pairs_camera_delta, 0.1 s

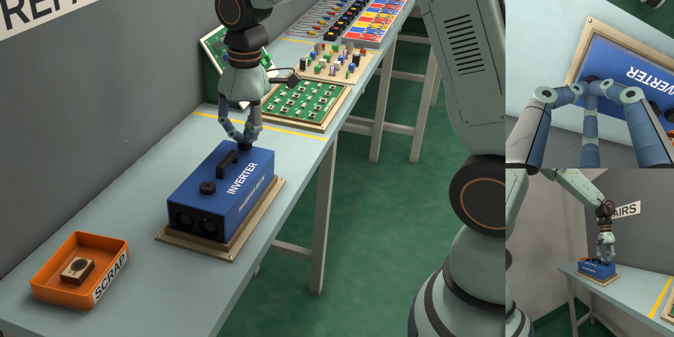R -15 -62 1020, 0 84 55, -49 47 -73, 0, tips 0 -8 145, 7 3 145, -5 5 145. Base. Camera 613, 0 -84 -54

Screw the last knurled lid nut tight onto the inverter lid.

position x=+0 y=+8 z=+3 rotation rx=-0.5 ry=+25.5 rz=+16.2 thumb thumb_x=+0 thumb_y=+7 thumb_z=-4 index index_x=-11 index_y=-6 index_z=-6 middle middle_x=+10 middle_y=-7 middle_z=-6 | base forward=+0 left=+0 turn_left=+0.0
